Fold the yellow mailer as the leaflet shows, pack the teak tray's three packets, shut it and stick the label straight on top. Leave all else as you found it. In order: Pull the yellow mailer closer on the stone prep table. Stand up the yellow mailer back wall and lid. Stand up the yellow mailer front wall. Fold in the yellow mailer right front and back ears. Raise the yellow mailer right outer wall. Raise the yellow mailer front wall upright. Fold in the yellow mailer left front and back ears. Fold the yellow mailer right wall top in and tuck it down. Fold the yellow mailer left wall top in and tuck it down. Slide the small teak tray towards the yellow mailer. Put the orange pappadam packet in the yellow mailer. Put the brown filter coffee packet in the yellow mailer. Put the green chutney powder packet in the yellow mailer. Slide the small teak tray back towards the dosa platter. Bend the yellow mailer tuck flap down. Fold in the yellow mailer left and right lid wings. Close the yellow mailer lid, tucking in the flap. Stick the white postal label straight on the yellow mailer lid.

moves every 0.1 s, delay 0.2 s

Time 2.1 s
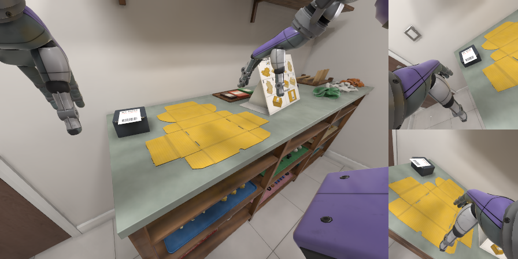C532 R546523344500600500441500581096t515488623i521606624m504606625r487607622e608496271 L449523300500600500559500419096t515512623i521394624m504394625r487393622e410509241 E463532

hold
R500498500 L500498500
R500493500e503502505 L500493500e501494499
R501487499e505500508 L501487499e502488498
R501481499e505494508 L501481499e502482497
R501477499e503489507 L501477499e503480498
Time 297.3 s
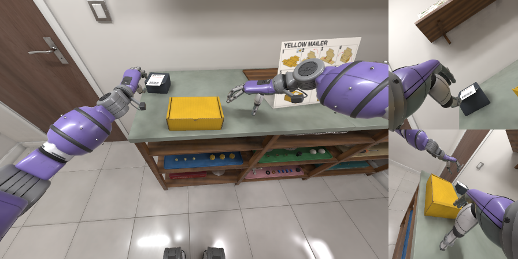C550 R549587355477597511414475544096t515489623i521603625m504604626r487605621e609537274 L443580386507564576494577436044t515482624i521423625m504422625r487420622e403573268 E500550

Lt500523499i502478499m502479501r502535470
Lt500521498i502485498m502478499r502533456
Li501489497r502517458
Lr501505478
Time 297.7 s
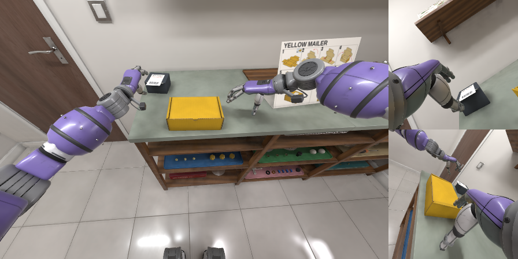C550 R549587355477597511414475544096t515489623i521603625m504604626r487605621e609537274 L443580386507564576494577436085t515503625i523402626m505404627r488451601e403573268 E500550

Lr500502492
Li500499500m500499500r500499496
hold
hold
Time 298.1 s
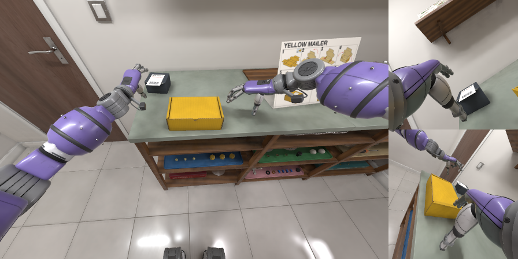C550 R549587355477597511414475544096t515489623i521603625m504604626r487605621e609537274 L443580386507564576494577436096t515512623i524394624m506394625r490461569e403573268 E500550

hold
L500502501501500500500t500492501i500504501m500504500
L500504503t500486501i500509501m500510500
L501506504502500500500t500485501i500512501m500512500e505505501
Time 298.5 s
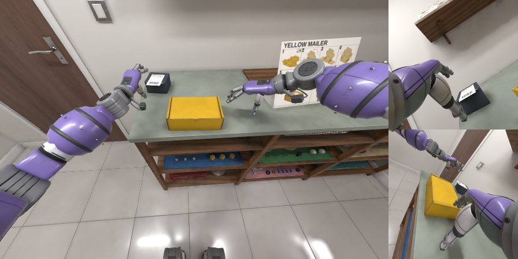C550 R549587355477597511414475544096t515489623i521603625m504604626r487605621e609537274 L443580386507564577494577436096t515510623i524395625m506394625r490459566e403573268 E500550

L501505504t500487500i500512500m500512500
L500506503502500499500t500487500i500511500m500512500
L500505503502500499500t500486500i500511500m500512500
L500505503502500500500t500485500i500511500m500512500
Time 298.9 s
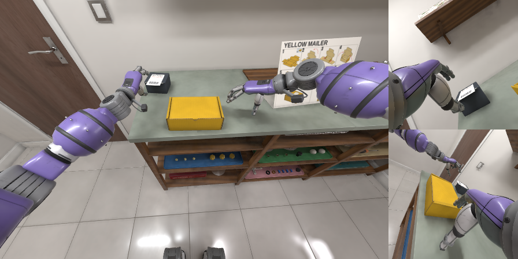C550 R549587354477597511414475544096t515489623i521603625m504604626r487605621e609537273 L443582388507562578494578438066t515492624i523411625m506410625r490459566e405575268 E500550

L501505504502500500500t500488500i500511500m500512500
L500505504502500500500t500491500i500512500m500512500
L501506503502500500500t500498500i500511500m500511500
L500505503502500500500t500498500i500506500m500505500
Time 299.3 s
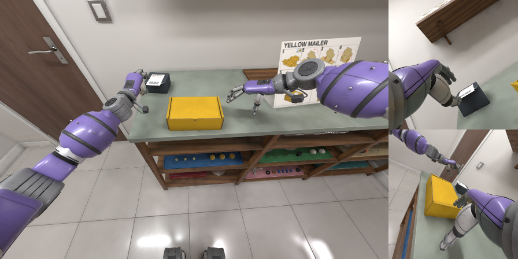C550 R549587354477597511414475544096t515489623i521603625m504604626r487605621e609537273 L443584389507560580495580440036t515476624i523425626m506426625r490459566e408578268 E500550

L500506503502500500500t500501500i500501500m500501500
L500505504502500500500t500489498i500505499m500504499r500500499
L501506503502500500500t500499500i500502500m500502500r500501500
L500505503t500493498i500505499m500504499r500500499
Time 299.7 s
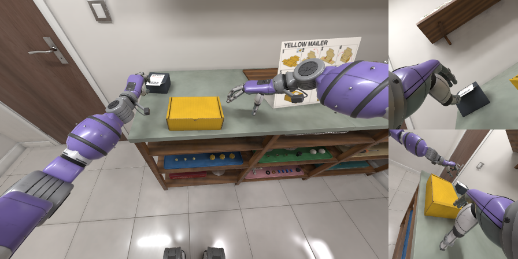C550 R549587355477597511414475544096t515489623i521603625m504604626r487605621e609537273 L443586391507558581494582442027t515474624i523432625m506431625r490459566e412582268 E500550

L500506503502500499500t500504500i500499500m500499500r500500501
L500505504
L501506504502500500500
L501504504503500500500t500502501
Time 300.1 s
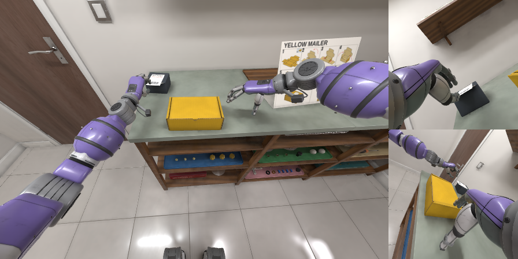C550 R549587354477597511414475544096t515489623i521603625m504604626r487605621e609537273 L443589392508556583495583444023t515472623i523434625m506433625r490460566e417585268 E500550

L500506503
L500505503502499500500
L499505503502499500500
L501506503502500500500
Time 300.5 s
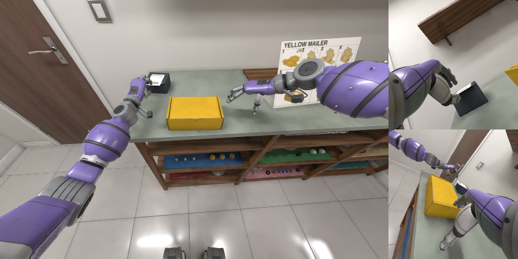C550 R549587355477597511414475544096t515489623i521603625m504604626r487605621e609537274 L443590394508553584495585447026t515474624i523433625m506432625r490460567e423588268 E500550

L500506504502500500500
L501505504502500500500
L501505503
L500503502501500500500
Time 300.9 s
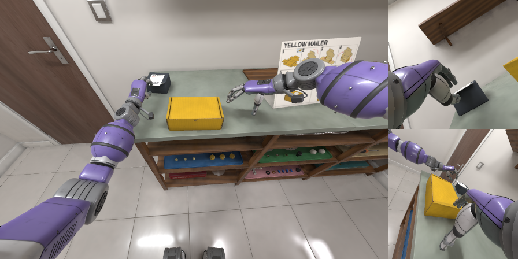C550 R549587354477597511414475544096t515489623i521603625m504604626r487605621e609537273 L443592395508551586495586449026t515474624i523433625m506432625r490460567e431591268 E500550

hold
L500501500
hold
hold
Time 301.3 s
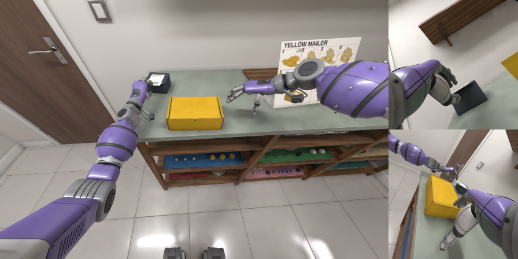C550 R549587355477597511414475544096t515489623i521603625m504604626r487605621e609537273 L443593396508550586495587450026t515474624i523433625m506432625r490460567e434592269 E500550

Rt500501500
Rt517511503i501506498m500503499r500501500
Rt546536497i503522489m500513497r499508498
Rt558565480i504530482m500531491r498515495
Rt539584460i505534474m500541481r496530484
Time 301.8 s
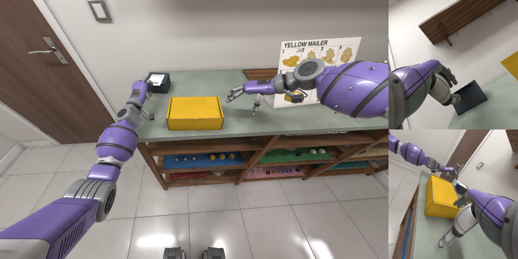C550 R549587354477597511414475544089t548510625i522616620m504613624r487610620e609537273 L443593396508550586495586450026t515474624i523433625m506432625r490460567e434592269 E500550

Rt499579455i503522481m500529484r496527483
Rt481550470m500516488
Rt481523487i501503496m500507493r499510491
Rt490508495r499507493
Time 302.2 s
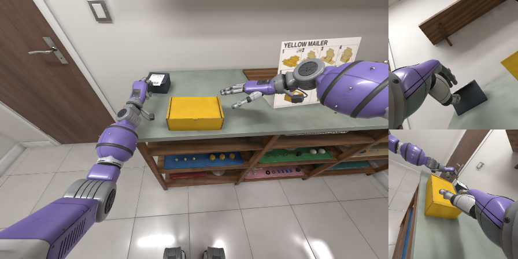C550 R549587354477597511414475544036t567595580i526642599m504649607r483638604e609537273 L443593396508550586495586450026t515474624i523433625m506432625r490460567e434592269 E500550

Rt494504498 L500500503
L501501515
L503503528
L504503528
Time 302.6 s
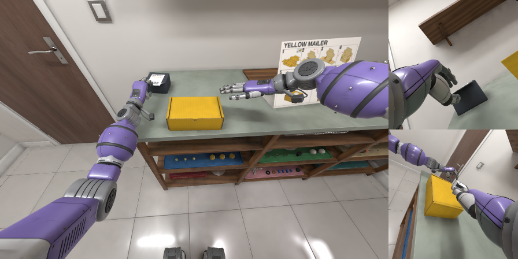C550 R549587355477597512414475544029t556604575i527643597m504653602r482645597e609537274 L443594398508550586495586450026t515474624i523433625m506432625r490460567e436591271 E500550

L504502520
L501500515
L501499513
L501500509
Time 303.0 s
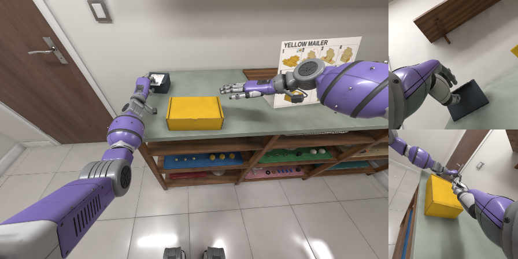C550 R549587355477597511414475544029t555604575i527643597m504653602r482645597e609537274 L445594407508550586495587450026t515474624i523433625m506432625r490460567e445583281 E500550

hold
hold
Lt500497500i500502500m500502500
Lt500495500i500504500m500504500
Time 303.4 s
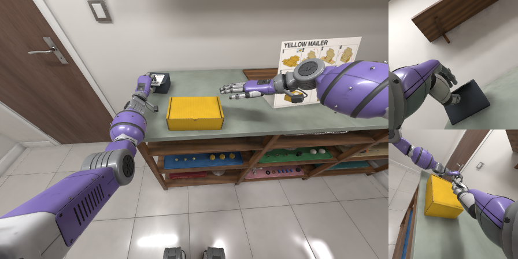C550 R549587355477597511414475544029t555604575i527643597m504653602r482645597e609537274 L445594409508550586495587450026t515474624i523433625m506432625r490460567e446580284 E500550

L500500500t500495500
Lt500496500i500504500m500504500
Lt500496500i500504500m500504500
Lt500496500i500504500m500504500
Lt500496500i500504500m500504500
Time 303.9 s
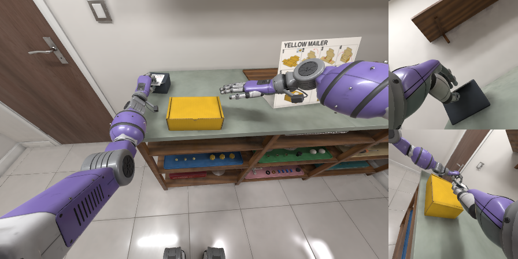C550 R549587354477597511414475544029t555604575i527643597m504653602r482645597e609537273 L445594409508550586495586450016t515468624i524438625m506437625r490460567e446580284 E500550

Lt500496500i500504500m500504500
Lt500496500i500504500m500504500
Lt500496500i500505500m500504500
Lt499496500i500505500m500504500
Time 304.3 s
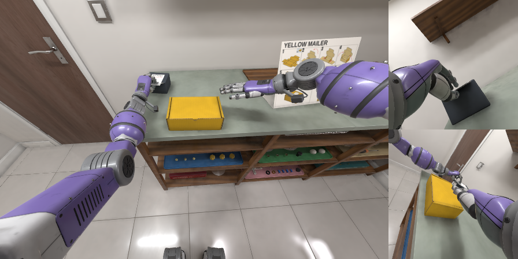C550 R549587354477597511414475544029t555604575i527643597m504653602r482645597e609537273 L445594409508550586495586450006t515464624i524443625m506442625r490460567e446580284 E500550

Li500501500m500504500
Lt500498499i500502499m500500499r500500499
Lt500493497i499504498m500502498r500500498
Lt501489496i499506498m500504498r500500497
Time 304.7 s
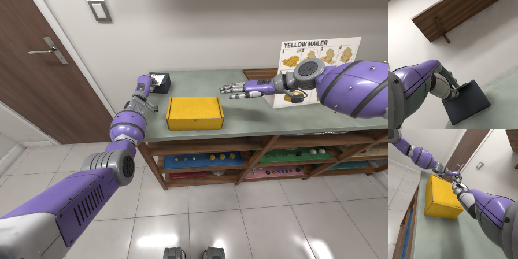C550 R549587355477597512414475544029t555604575i527643597m504653602r482645597e609537274 L445594409508550586495587450001t515462625i524445626m506445626r490460567e446580284 E500550

Lt501489496i498507498m500505498r500500497
Lr500500497
Lt501491497i498507497r500500497
Lr500500497
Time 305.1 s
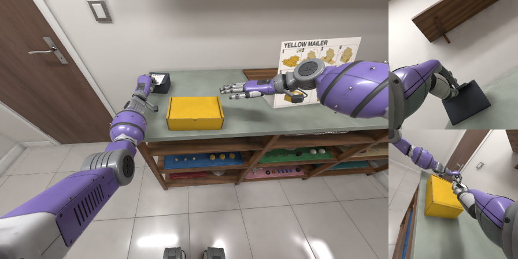C550 R549587355477597511414475544029t555604575i527643597m504653602r482645597e609537274 L445594409508550586495587450000t515459624i524446626m507445625r490460563e446580284 E500550

Lr500500497
Lr500499497
L500501500r500499497
L500498501498500500500
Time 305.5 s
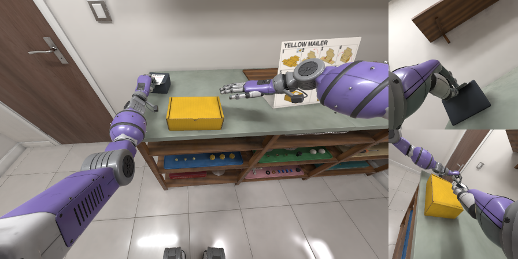C550 R549587355477597511414475544029t555604575i527643597m504653602r482645597e609537274 L445594409508550586495587450000t515459624i524446625m507445625r490459559e446580284 E500550

L500495502497500500500
L500491503496500500500m499505498r500499499
L501488504496500500500
L503482507495501501500
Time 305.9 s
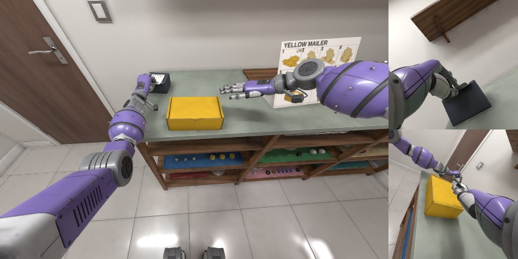C550 R549587355477597511414475544029t555604575i527643597m504653602r482645597e609537274 L445593410508552585495585448000t515458624i524446625m507446625r490459557e443580284 E500550

L502484506494501501500
L502485506493500500500
L501486507492500500500
L500482509493500501500
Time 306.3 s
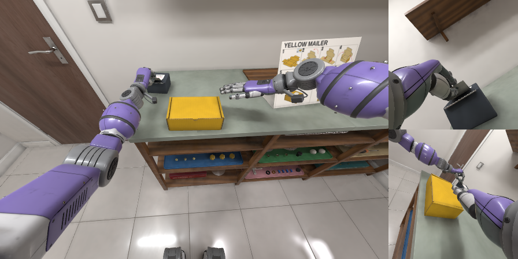C550 R549587355477597512414475544029t555604575i527643597m504653602r482645597e609537274 L446587412507559581494581442000t515458623i523447625m506446625r490458556e430573286 E500550

L499480509494500501500
L500477507
L500471505
L500470503
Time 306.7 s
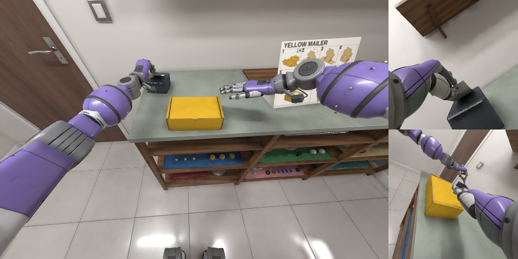C550 R549587354477597511414475544029t555604575i527643597m504653602r482645597e609537273 L445579415507565575495576435000t515458623i523447625m506446625r490458556e422559292 E500550

L501470502501500500500
L501480501
L501492500501501500500
hold
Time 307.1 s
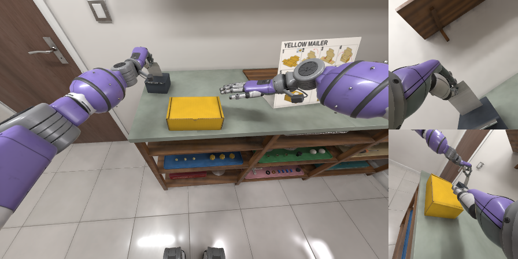C550 R549587355477597511414475544029t555604575i527643597m504653602r482645597e609537274 L446567416507565576495576435000t515458623i523447625m506446625r490458556e419551293 E500550

hold
L516500483501499500500e488504492
L532500466502497500500t501495499i499504499r500499499e480511486
L541500456502497500500t501496499m500503498e482515484
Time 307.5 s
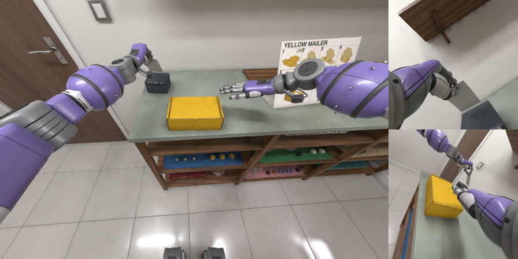C550 R549587354477597511414475544029t555604575i527643597m504653602r482645597e609537273 L446566416507564576494576436000t515458623i523447625m506446625r490458556e417552292 E500550

L540500457502497499500t501497499i500503499e491516488
L540499459502497499500r500500501e497514491
L540501458502497499500t501497499m500502499r500501502e501515494
L541500457502497500500t500497499i499502499e506515496
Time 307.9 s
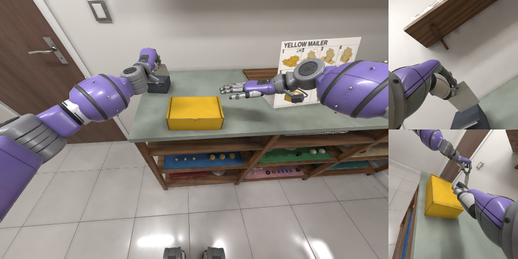C550 R549587355477597512414474544029t555604575i527643597m504653602r482645597e609537274 L461566399504562578498578438000t515459624i524447625m506447624r490457555e412558287 E500550

L541500457502497500500t500498499r500501502e510516498
L542500458502497500500e515516500
L543501458502497500500e520517501
L545502460502498500500m500501499r500500501e526517503
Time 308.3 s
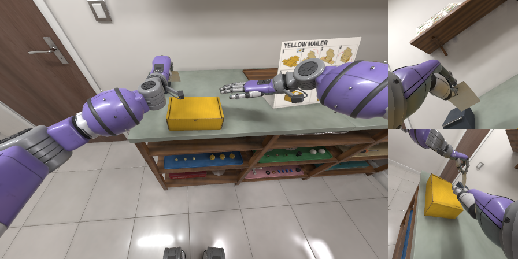C550 R549587355477597511414475544029t555604575i527643597m504653602r482645597e609537274 L477566382501560580500580440000t515459624i523447625m506447624r490458558e415564285 E500550

L546504463502498499500e531518504
L549507468i500501500e537517506
L548508473e539514505
L532506484
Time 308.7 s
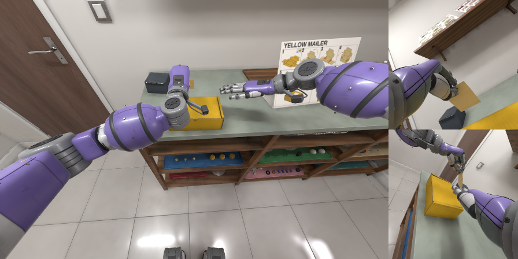C550 R549587354477597511414475544029t555604575i527643597m504653602r482645597e609537274 L495567366499557582503582443000t515459624i523447625m506446624r490458559e427571287 E500550

hold
hold
L500500500
L501501500
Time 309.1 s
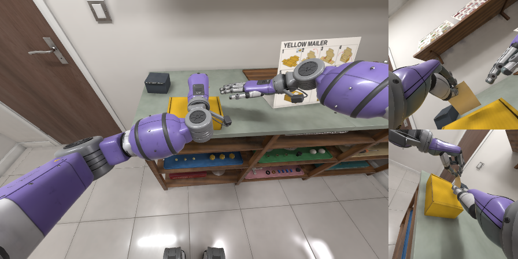C550 R549587355477597511414475544029t555604575i527643597m504653602r482645597e609537274 L506569361499557582503582443000t515459624i524447625m506446624r490458559e434573288 E500550

R500503502501499501500 L502506503500501499500
R499505504501497501500 L501511506500502498500
R499506505500496501500 L501513504
R498505506500496501500 L500512499
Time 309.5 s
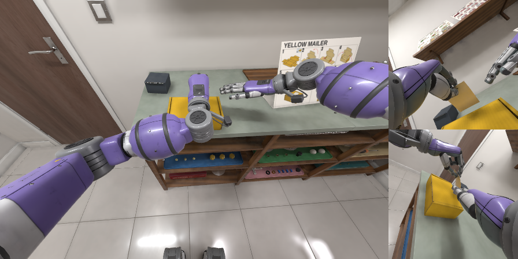C550 R549588355477596512414474543029t555604575i527643597m504653602r482645597e608538274 L506571361500557582503582443000t515459624i524447625m506446624r490458559e434574287 E500550

R499507505501496501500 L500511494
R498507505501495501500 L500511491
R499506505501496501500 L500511490
R498506505500496501500 L500510491
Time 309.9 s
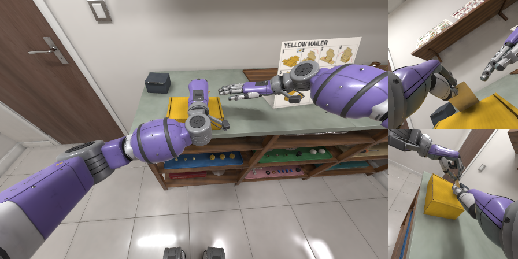C550 R548591357474596511412472538029t555604575i527643597m504653602r482645597e605541277 L506576361501557582503582443000t515459624i524447625m506446624r490458559e434576285 E500550

R498507506500496501500 L500511491
R496508507500495501500 L501511492e499504497
R493509506501496501500 L500512492e499503497
R489509504501496501500 L500512493
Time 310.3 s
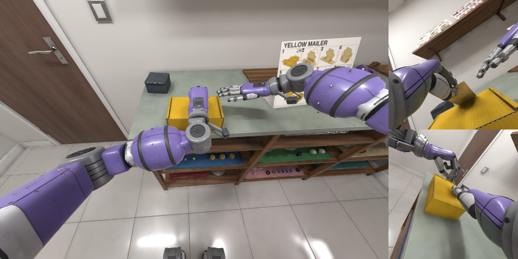C550 R547593359472596510410471532029t555604575i527643597m504653602r482645597e601544281 L506580357501557582503582443000t515459624i524447625m506446624r490458559e433579283 E500550

R485508502 L500513492
R483508501 L500513493
R481507500 L500512493
R482507499 L500512494
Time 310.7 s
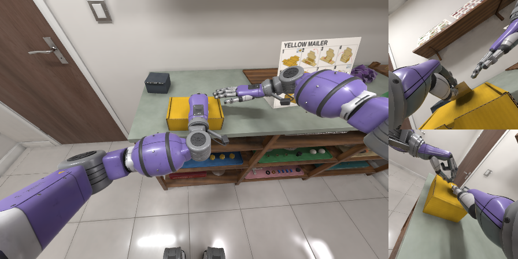C550 R542597361471595509409469528029t555604575i527643597m504653602r482645597e597546284 L507585353501557582503582443000t515459624i524447625m506446624r490458559e433581281 E500550

R481507499 L500508496
R482508500 L500503499
R488511500
R496514500
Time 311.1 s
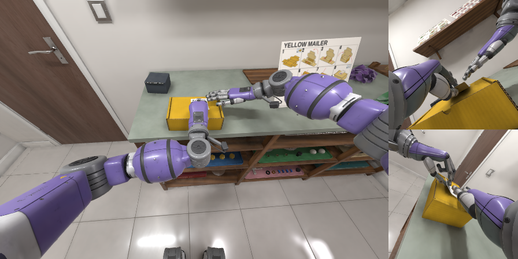C550 R534600361471595509409469528029t555604575i527643597m504653602r482645597e594548285 L507589352501557582503582443000t515459624i524447625m506446624r490458559e433582279 E500550

R500513500
R500510500
R500508500
R501508500e498501501
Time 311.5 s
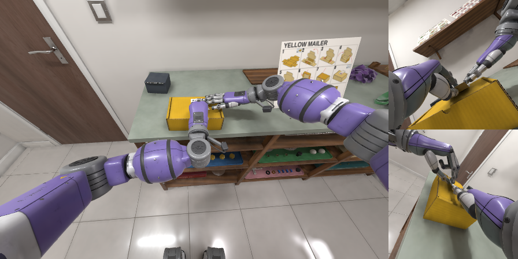C550 R532605361471595509409469528029t555604575i527643597m504653602r482645597e593551285 L507589352501557582503582443000t515459624i524447625m506446624r490458559e433583279 E500550

R500509500e498501501
R500510500r500499501
Rm500498503
Rr500497503
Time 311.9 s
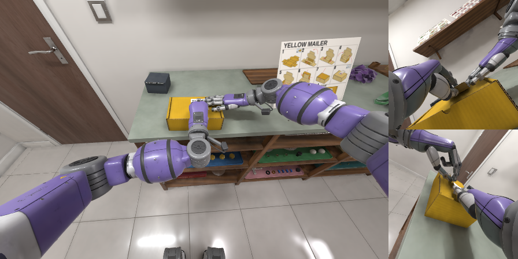C550 R532607361469595510409468527031t555604575i527645594m505655599r482646596e592552285 L507589352501557582503582443000t515460624i524447625m506446624r490458559e433583279 E500550

Ri499496504m500496505 Li500502499m500501500
Ri499496505m500495506r500497504
Ri499495505 Lt500498500
R501506499498500497500i499496505r500497504 L500498500t500499500i499500500m500500499
